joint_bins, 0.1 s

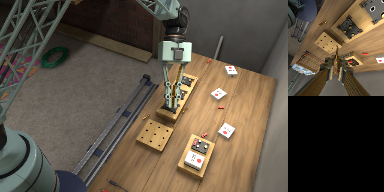R joints 29 39 98 -36 76 -49, 512 -494 146, -64 -31 -71, 57 -81 -16, 9. Torso joints 50. Base. Camera -80 -690 886, 58 32 -75, 48 -88 0

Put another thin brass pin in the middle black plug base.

117 131 134 108 129 136 0 128 128 128 128
